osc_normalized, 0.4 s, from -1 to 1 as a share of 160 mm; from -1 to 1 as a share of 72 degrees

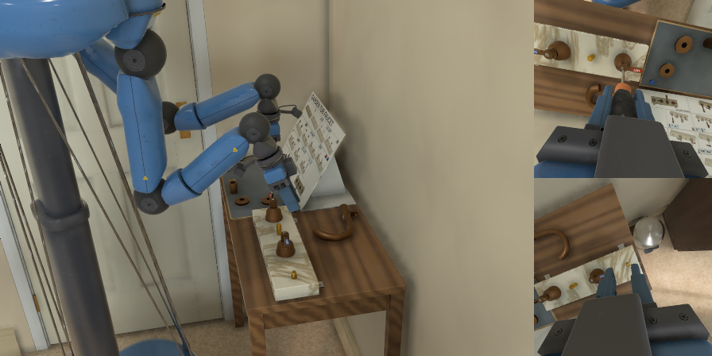R 331 -426 272, 29 -24 -93, -64 -77 0, 26. L 474 -149 250, -1 0 -100, 48 88 0, 33. Base. Camera -456 -1406 1009, 52 72 -47, 79 -61 -6

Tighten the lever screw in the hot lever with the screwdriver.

[0.000, 0.000, 0.000, 0.000, 0.000, 0.000, 0.45, -0.009, 0.011, -0.001, 0.001, -0.003, 0.537, 0.99, 0.000, 0.000, 0.000]
